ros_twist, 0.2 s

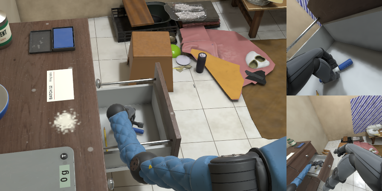R 511 -65 585, -10 78 -62, 99 2 -14, 96, tips 17 -13 122, 29 106 123, 6 107 125, -18 107 121. L 734 404 16, -3 0 -100, -92 39 3, 15, tips 17 -30 124, 25 -61 124, 6 -61 125, -13 -40 67. Camera -200 549 1248, 66 -14 -74, -17 -99 4

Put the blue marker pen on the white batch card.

right_twist: {linear: {x: 0.000, y: 0.000, z: 0.000}, angular: {x: 0.00, y: 0.00, z: 0.00}}
right_gripper: {position: 0.096}
right_thumb: {thumb_x: 0.000, thumb_y: 0.000, thumb_z: 0.000}
right_index: {index_x: 0.000, index_y: 0.000, index_z: 0.000}
right_middle: {middle_x: 0.000, middle_y: 0.000, middle_z: 0.000}
right_ring: {ring_x: 0.000, ring_y: 0.000, ring_z: 0.000}
left_twist: {linear: {x: 0.000, y: 0.000, z: 0.000}, angular: {x: 0.00, y: 0.00, z: 0.00}}
left_gripper: {position: 0.014}
left_thumb: {thumb_x: 0.000, thumb_y: -0.004, thumb_z: -0.001}
left_index: {index_x: 0.000, index_y: 0.005, index_z: 0.000}
left_middle: {middle_x: 0.000, middle_y: -0.012, middle_z: 0.001}
left_ring: {ring_x: 0.000, ring_y: 0.000, ring_z: 0.000}
